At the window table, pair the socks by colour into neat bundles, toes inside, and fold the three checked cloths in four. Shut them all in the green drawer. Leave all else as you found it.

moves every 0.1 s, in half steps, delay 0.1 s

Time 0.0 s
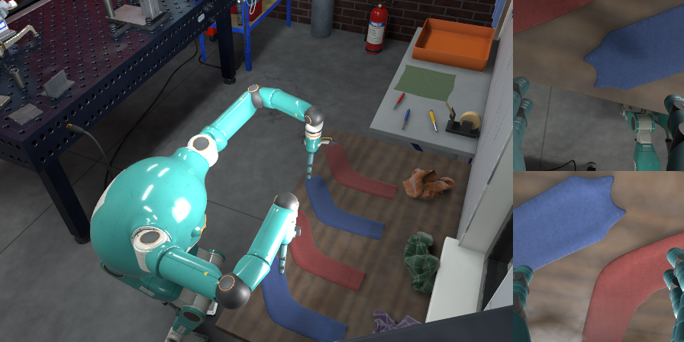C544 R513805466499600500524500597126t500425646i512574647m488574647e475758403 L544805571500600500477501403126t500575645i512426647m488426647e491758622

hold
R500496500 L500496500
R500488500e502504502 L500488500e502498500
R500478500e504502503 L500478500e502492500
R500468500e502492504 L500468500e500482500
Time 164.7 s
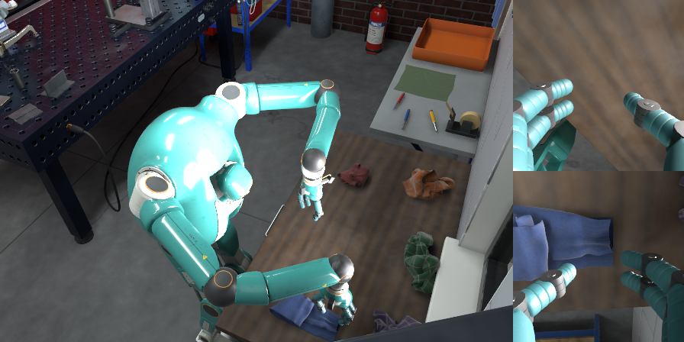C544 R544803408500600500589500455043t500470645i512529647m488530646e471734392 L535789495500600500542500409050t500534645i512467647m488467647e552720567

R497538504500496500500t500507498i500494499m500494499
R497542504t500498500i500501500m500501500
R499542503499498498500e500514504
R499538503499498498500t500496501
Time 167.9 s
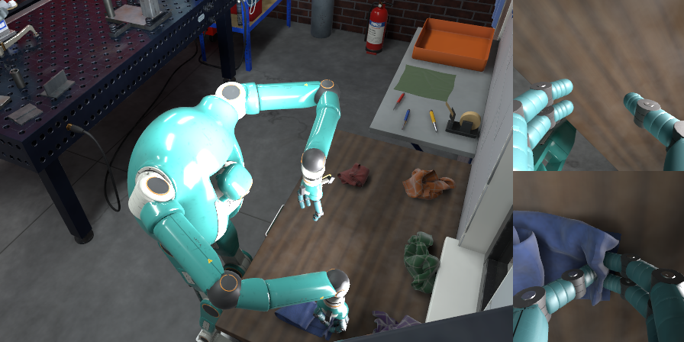C544 R543821409500600500591500458000t500492642i512509644m488509645e472743395 L535789495500600500542500409050t500534645i512467647m488467647e552720567

Rt500517491
R500502500
Ri500486494
hold
Rm500485493
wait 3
R500498500499500498500
R498492501498500496500
R496486502497500495500
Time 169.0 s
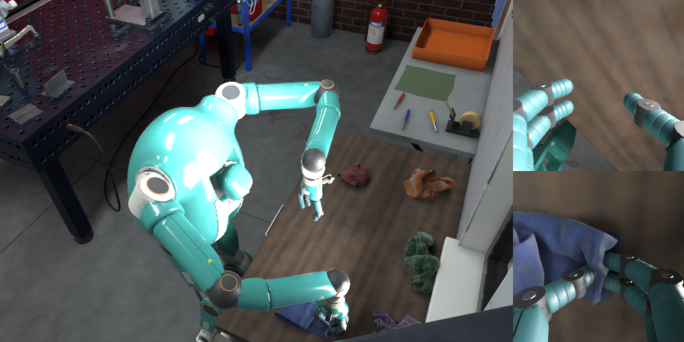C544 R543821409501600500591499458000t500492643i512509645m488509645e472743395 L535789495500600500542500409050t500534645i512467647m488467647e552720567

R496482502497500493500
R498480501497500493500
R496480502497500493500
R495480503496500491500
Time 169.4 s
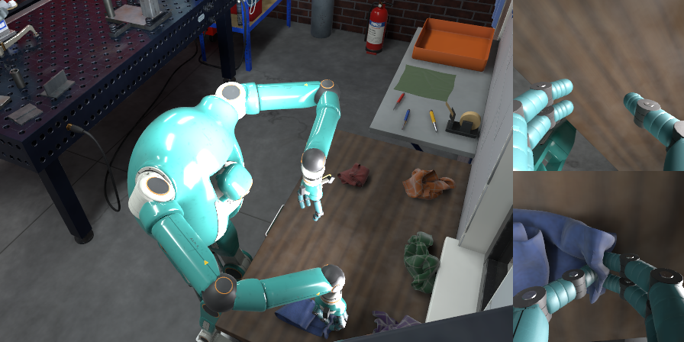C544 R543817409505600497590494458000t500492642i512508645m488509645e469741392 L535789495500600500542500409050t500534645i512467647m488467647e552720567

R491480504496500491500
R487480506496500491500
R486480509496500491500
R486482509496500491500
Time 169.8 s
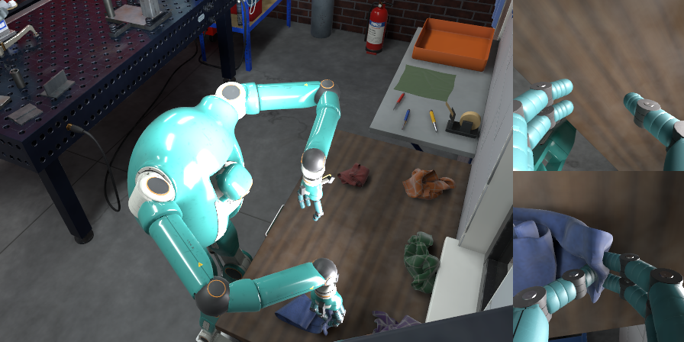C544 R541813410512599494590486458000t500492642i512509645m488509645e465739388 L535789495500600500542500409050t500534645i512467647m488467647e552720567

R488482508496500491500
R489484505498500492500
R493490503499500494500e489488490
R496496502498500496500
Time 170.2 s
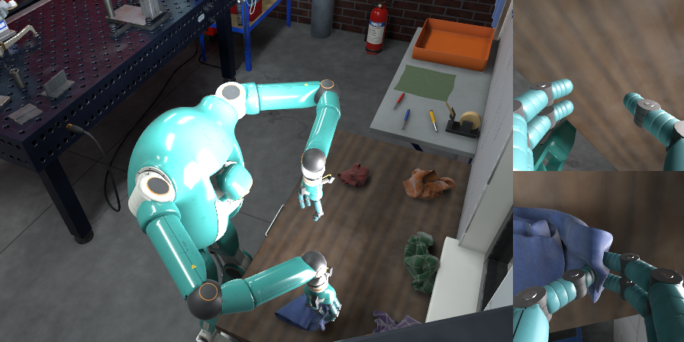C544 R539808411519598491589479459000t500492642i512509645m488509645e461737385 L535789495500600500542500409050t500534645i512467647m488467647e552720567

hold
R500498500
hold
hold
R496498502
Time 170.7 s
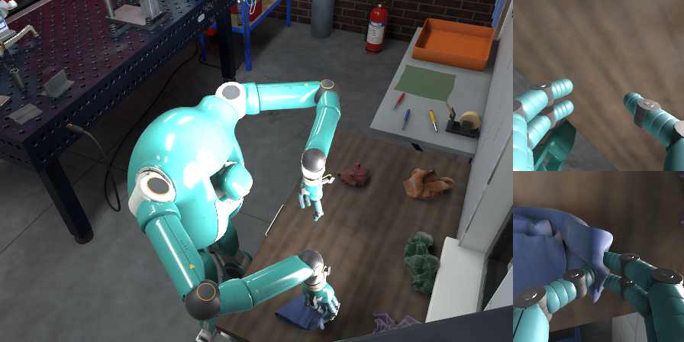C544 R538808412521597490588477459000t500492642i512509645m488509645e461736384 L535789495500600500542500409050t500534645i512467647m488467647e552720567

R491498504
R484496508
R480496510499500498500
R479494512
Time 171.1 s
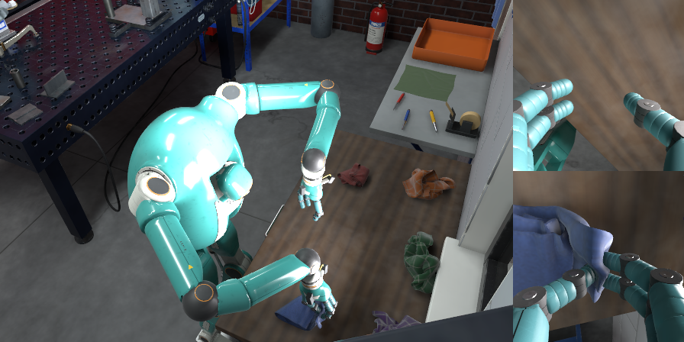C544 R536807413521597490588477459000t500492642i512509645m488509645e459736384 L535789495500600500542500409050t500534645i512467647m488467647e552720567

R479496512
R480498510500502500500
R478500510
R478502510500502500500
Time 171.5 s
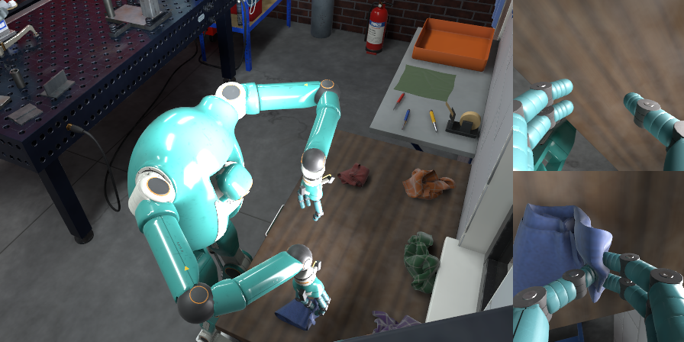C544 R531806415522597490588476458000t500492642i512509645m488509645e457735382 L535789495500600500542500409050t500534645i512467647m488467647e552720567

R479504512502504499500
R479504512502504499500
R480504510500504500500
R480506510500504500500
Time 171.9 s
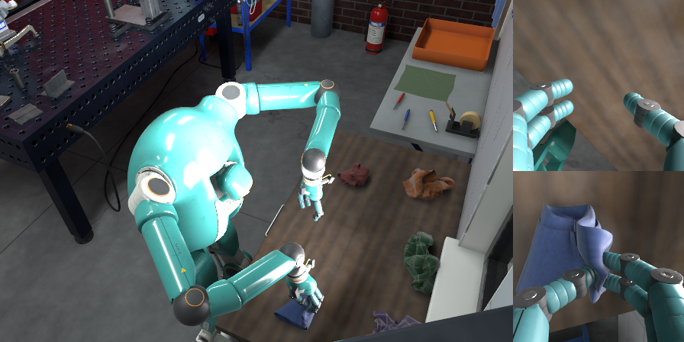C544 R527807418522597490586476456000t500492642i512509645m488509645e454736381 L535789495500600500542500409050t500534645i512467647m488467647e552720567

R480510510503506501500
R480510510
R483512510501504502500
R483514510502504504500
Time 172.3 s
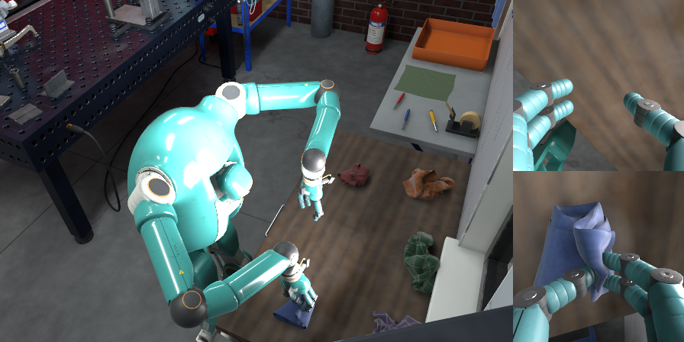C544 R522809420521597490585477453000t500492642i512509645m488509645e452737380 L535789495500600500542500409050t500534645i512467647m488467647e552720567

R483514510504506503500
R484512508504506503500
R487512506504504505500
R489512505503504507500
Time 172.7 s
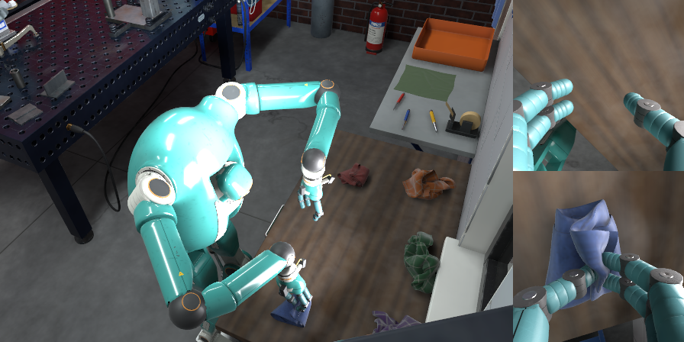C544 R519811422519598491584480449000t500492642i512509645m488509645e451739380 L535789495500600500542500409050t500534645i512467647m488467647e552720567

R491512504503504507500
R491510504503502507500
R493508503503502507500t500515492i500488494m500486494
R495504503503502505500t500511495i500490496m500489496
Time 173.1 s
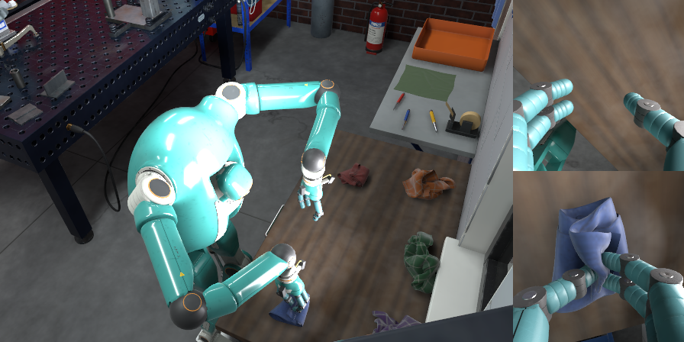C544 R516814423513599494583486447000t500492642i512509645m488509645e451740381 L535789495500600500542500409050t500534645i512467647m488467647e552720567

R495500504t500510496i500492497m500490497
R495500504502500504500t500506498i500495498m500494498
R496500502503500505500t500497501i500502501m500502500
R496500502t500491502i500507501m500507501
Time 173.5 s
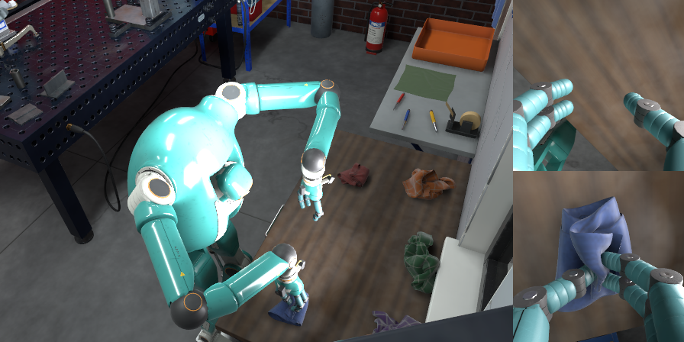C544 R515814423510599495583489446001t500491643i512509645m488509646e452740381 L535789495500600500542500409050t500534645i512467647m488467647e552720567

R495500504502500504500i500507501m500507501
R495500503502500504500t500489502i500511501m500510501
R496500502502500504500t500495501m500508500
R496500502502500504500t500494501i500511501m500511500
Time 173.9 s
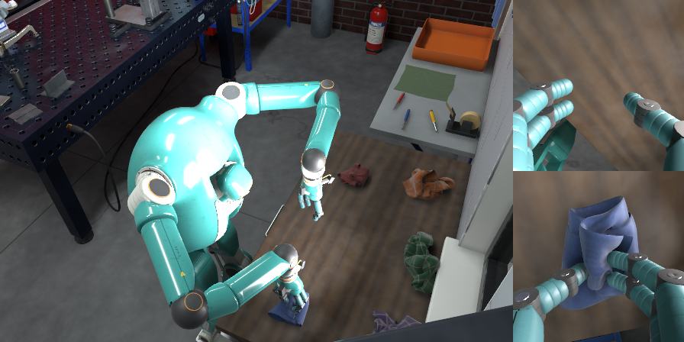C544 R514814424507600496584492446020t500481646i512518646m488517647e452740381 L535789495500600500542500409050t500534645i512467647m488467647e552720567

R495500504502500504500t500497500i500508500m500508500
R494500505502500504500t500495500i500508500m500504500e503492501
R492500506502500504500t500494500i500506500e502492499
R491500504502500504500
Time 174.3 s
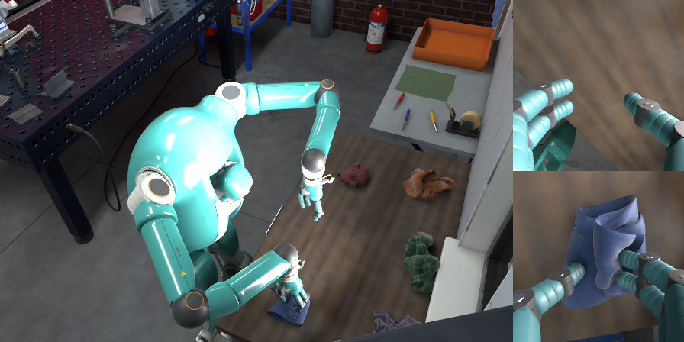C544 R513814425505600498584495446033t500476646i512528647m488526647e453740381 L535788495500600500542500409050t500534645i512467647m488467647e552720567

R489502505502500504500i500500499m500501500
R490500507502500504500i500497500
R488500508t500499500i500498500m500502500
R488500508502500504500i500498500
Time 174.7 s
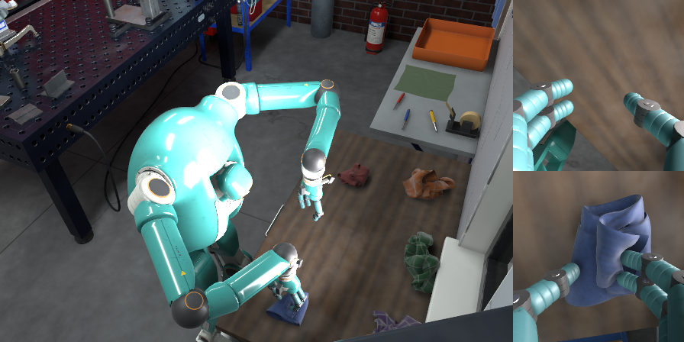C544 R511814426502600499584497446038t500473646i512529646m488526647e453739381 L535789495500600500542500409050t500534645i512467647m488467647e552720567

R490500507t500498500i500499500m500502500
R492500506501500502500m500501500
R493500503501500502500
hold
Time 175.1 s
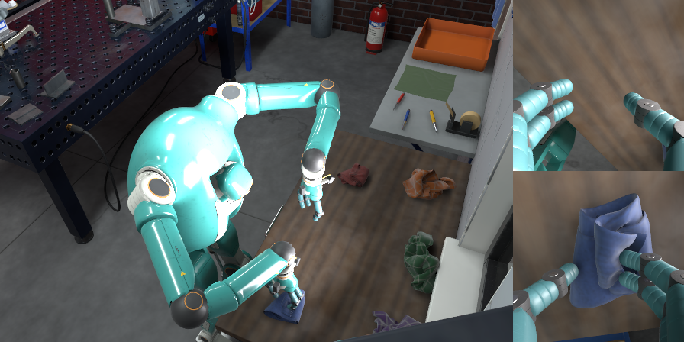C544 R509814428501600499584499446040t500471646i512528647m488528647e452739381 L535789495500600500542500409050t500534645i512467647m488467647e552720567

hold
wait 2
R500492500t500495500i500506500m500505500
R500482500i500507500
R502470499
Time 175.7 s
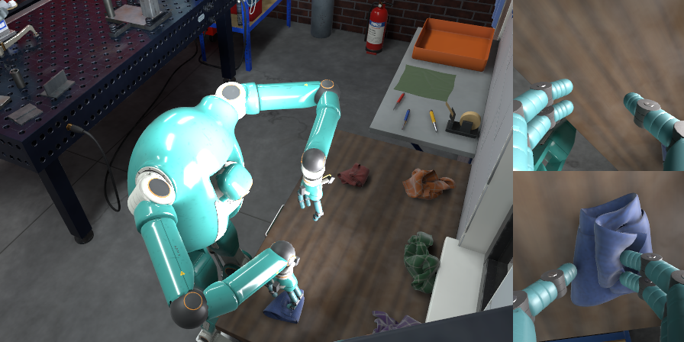C544 R508812428500600500584500445045t500469646i512530647m488530647e452739381 L535789495500600500542500409050t500534645i512467647m488467647e552720567

R505462497t500497500m500503500
R513462494500498500500t500497500i500503500m500504500
R518466491500494500500i500502500
R523468489500492500500
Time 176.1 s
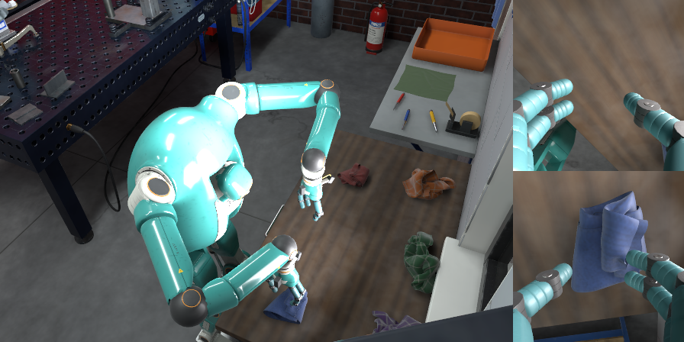C544 R510805427500600500584499447053t500465646i512535646m488534647e453735380 L535789495500600500542500409050t500534645i512467647m488467647e552720567

R526470485501492502500
R526472485501492502500
R526472485500492500500
R526470485499490498500
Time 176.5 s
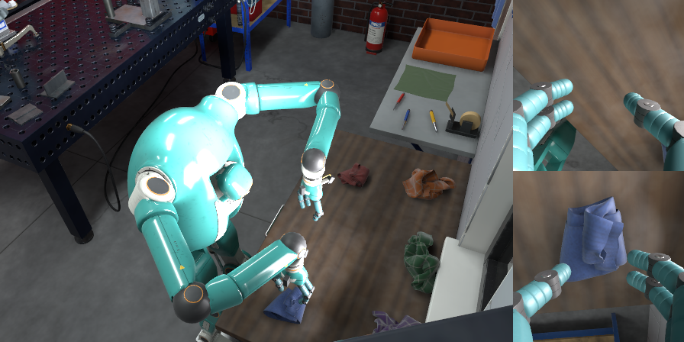C544 R516798424500600500588500452055t500464646i512536646m488536647e455732381 L535789495500600500542500409050t500534645i512467647m488467647e552720567

R524470486500490500500
R521478488500494500500
R516484492500496500500
R507492497
